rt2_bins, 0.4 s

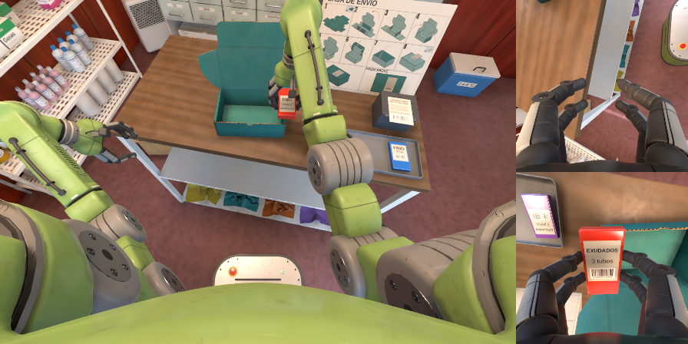R 597 -91 138, 10 -1 -100, 5 100 -1, 49, tips 19 -32 146, 18 34 146, -18 33 146, -18 -32 146. L 475 404 76, 35 -37 -86, -93 0 -38, 44, tips 19 29 146, 18 -30 147, -18 -30 146, -18 29 146. Base. Head 0 63. Camera 97 1 639, 45 0 -89, 0 -100 0

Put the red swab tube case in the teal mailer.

0 137 201 127 127 128 129 185 128 128 128 128 128 128 128 128 128 128 128 128 128 128 128 128 128 128 166 128 128 128 128 128 128 128 128 128 128 128 128 128 128 128 128 128
